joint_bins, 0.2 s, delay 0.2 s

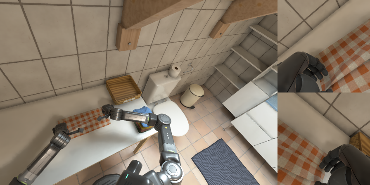R joints 71 37 -76 99 37 -72 65, 573 -133 40, 5 3 -100, 100 0 5, 28, tips 15 25 125, 21 69 126, 4 68 125, -13 69 122, -28 71 109. L joints 60 38 -63 106 32 -79 60, 544 145 40, 5 -3 -100, -100 0 -5, 29, tips 15 -25 124, 21 -69 125, 4 -69 125, -13 -69 122, -28 -71 109. Torso joints 249. Base. Camera 109 90 994, 45 -46 -76, -48 -85 23

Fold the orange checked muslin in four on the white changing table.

132 121 130 112 143 125 117 85 128 128 128 128 128 128 128 128 128 128 128 128 128 128 128 132 123 130 116 141 124 121 85 128 128 128 128 128 128 128 128 128 128 128 128 128 128 128 128 128 128 128
